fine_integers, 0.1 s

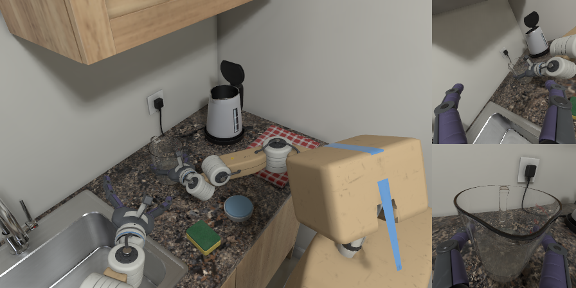R 680 -137 82, 93 -29 -24, -30 -95 1, 104, tips 0 -58 147, 0 62 148. L 501 116 258, 69 -70 -17, -68 -55 -49, 126, tips 0 81 142, 0 -81 143. Camera 13 416 829, 49 -61 -62, -79 -61 -1
67961,-13706,8170,23071,-3494,18050,10389,0,-5826,14700,0,6223,14841,50111,11606,25782,18066,-13836,19021,12610,0,8137,14201,0,-8097,14261

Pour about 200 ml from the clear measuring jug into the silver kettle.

67968,-13691,8171,23069,-3494,18047,8781,0,-1975,14404,0,288,14147,50119,11600,25778,18067,-13843,19020,12610,0,8140,14200,0,-8119,14203
